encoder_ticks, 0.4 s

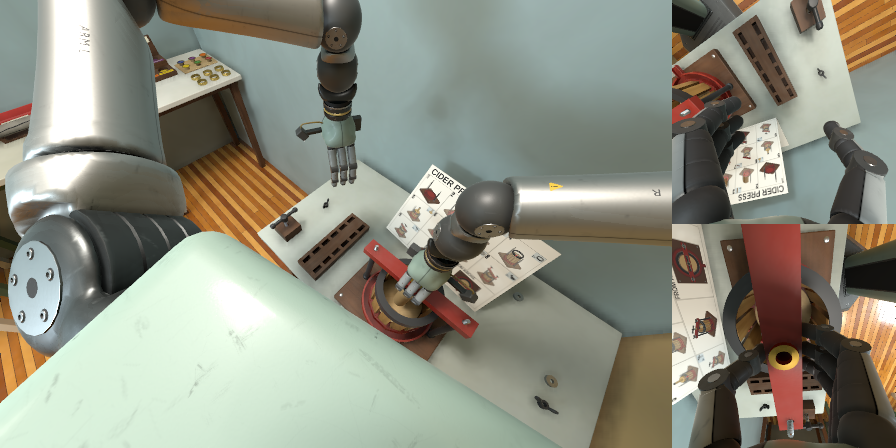R joints 107 14 -117 124 -63 2 31, 366 -41 247, -1 0 -100, -97 23 1, 33, tips 0 -26 144, 23 25 146, 0 25 146, -23 25 147. L joints 125 46 -123 110 -75 19 14, 508 273 372, 1 -1 -100, 71 70 0, 95, tips 0 57 145, 23 -56 147, 0 -56 147, -23 -56 147. Torso joints 848. Base. Camera 115 38 800, 45 28 -85, 52 -85 0
3261,2202,721,3461,1337,2070,2395,33,0,-26,144,23,25,146,0,25,146,-23,25,147,3467,2574,645,3299,1198,2265,2208,95,0,57,145,23,-56,147,0,-56,147,-23,-56,147,848,0,0,2048

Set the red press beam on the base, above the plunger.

3260,2202,721,3461,1337,2069,2394,41,0,-31,144,23,29,147,0,29,146,-23,30,147,3466,2574,645,3298,1199,2265,2208,96,0,57,145,23,-56,147,0,-56,147,-23,-56,147,848,0,0,2048
